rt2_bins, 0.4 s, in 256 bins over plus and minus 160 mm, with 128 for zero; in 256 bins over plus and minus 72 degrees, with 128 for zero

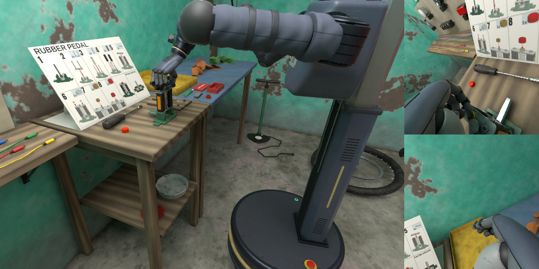R 511 -286 1089, 65 50 -57, 64 -76 7, 96, tips 15 -12 123, 21 106 124, 4 106 125, -13 107 122, -28 104 102. L 568 75 916, 0 0 -100, -67 -74 0, 5, tips 18 -31 107, 18 -58 108, 7 -43 74, -10 -40 66, -21 -39 60. Base. Camera 271 870 1190, 16 -86 -48, -98 -20 3

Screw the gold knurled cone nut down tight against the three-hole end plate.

0 128 128 128 128 128 128 0 128 128 128 128 128 128 128 128 128 128 128 128 128 128 128 128 128 128 128 128 123 255 128 123 126 129 129 126 128 128 124 128 128 124 128 127 125 128 128 128
